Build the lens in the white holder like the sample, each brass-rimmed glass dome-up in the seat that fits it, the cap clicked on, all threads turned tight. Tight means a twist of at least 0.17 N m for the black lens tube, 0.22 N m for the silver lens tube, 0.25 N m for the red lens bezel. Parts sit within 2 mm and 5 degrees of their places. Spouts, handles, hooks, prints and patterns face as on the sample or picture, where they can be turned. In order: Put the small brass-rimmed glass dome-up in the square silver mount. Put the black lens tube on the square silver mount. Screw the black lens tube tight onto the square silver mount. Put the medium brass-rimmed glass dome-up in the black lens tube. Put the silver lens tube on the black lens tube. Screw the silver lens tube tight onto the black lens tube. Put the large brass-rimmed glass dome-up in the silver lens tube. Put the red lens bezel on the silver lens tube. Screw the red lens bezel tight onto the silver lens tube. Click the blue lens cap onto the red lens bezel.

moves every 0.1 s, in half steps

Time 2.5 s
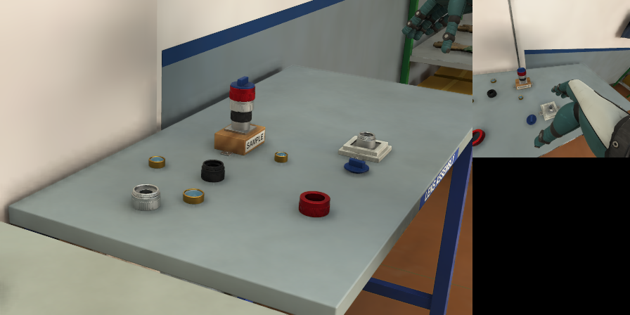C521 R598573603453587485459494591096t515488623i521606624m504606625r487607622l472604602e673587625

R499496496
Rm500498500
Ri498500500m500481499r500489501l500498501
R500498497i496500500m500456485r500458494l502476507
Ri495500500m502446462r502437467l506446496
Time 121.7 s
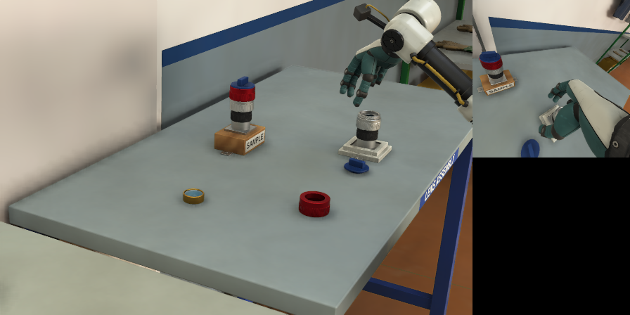C521 R569609626468594495487500599060t515507625i523587626m506579623r490540566l478539559e641606559

Rt500482499i494517499m499465460
Rt500485498i494513497m502478459
Ri496506498
hold
Rm500500497
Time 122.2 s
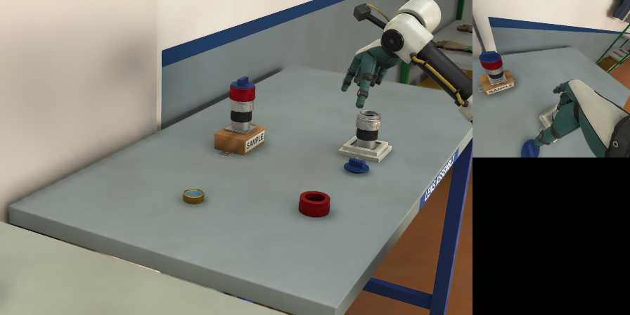C521 R569609626468594495487500599071t515488623i515606623m506543575r490540566l478539559e641606559

hold
R499498496t500508501i500492502
R491500490500498500500t500516501i500482502
R476504479500496503500t500515501i500484501
R451510461501490507500t500512500i500489500
R429516443499484511500t500505500i500497500
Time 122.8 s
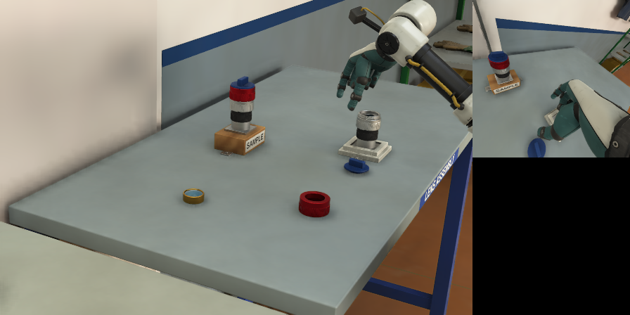C521 R565610623467594494484500599047t515504624i515588625m506544574r490540566l478539559e637607555

R410522427496478514500t501520499i501482499m500500498r500500498l501500499
R401524420495474518500t500504500i500497500m500499500r499500500l500500501
R399526421493470522500t501521497i502481497m500500498r500500499l500500499
R399526421492468524500t499495500i499505500m500500501r500500501l500500501
R396526421490466525500
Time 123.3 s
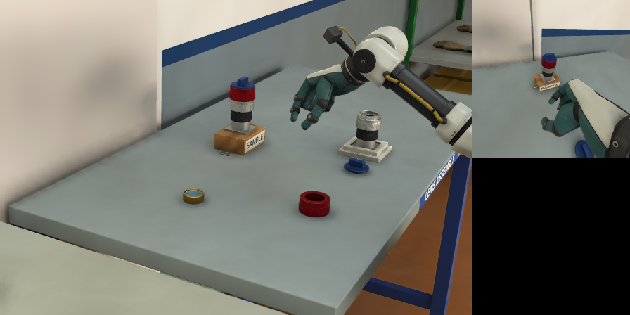C521 R538617602454587480460501592020t516523623i516571624m506543573r490540565l478539559e627607541

R396526421489466524500i499510501
R398528423488466522500
R396528421485468522500
R396530421486470521500
R399532424488474516500
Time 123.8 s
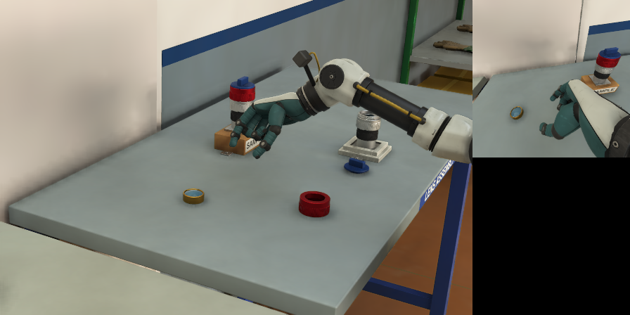C521 R511625581449573456435500576035t515512624i515581625m506543574r490540566l479539560e616602537

R414532435489480512500
R437530451492486510500
R465522470
R484512485499498501500
hold
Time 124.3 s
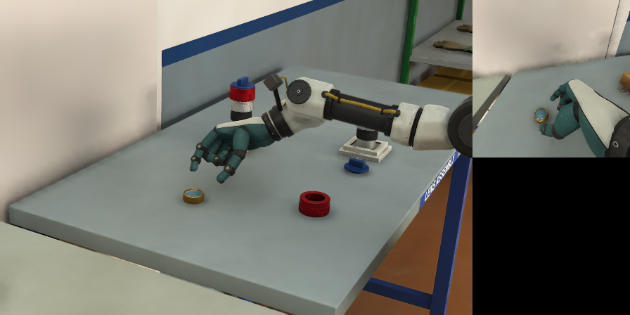C521 R496632569450567446427500568035t515512624i515581625m506543574r490540566l479539560e607593537

R499498499
hold
hold
hold
R495500488
R486506478
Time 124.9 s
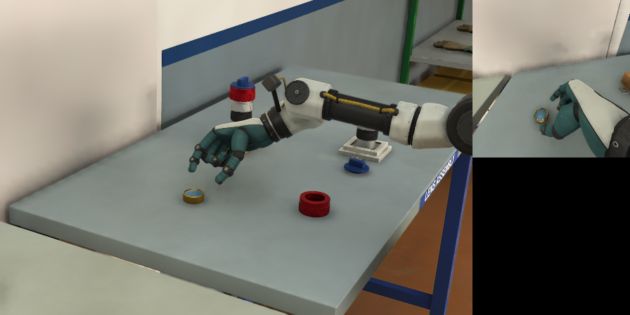C521 R495633569450567446427500568035t515512624i515581625m506543574r490540566l479539560e607593537

R477518472
R475528472
R484530479
R495524488
R503514497
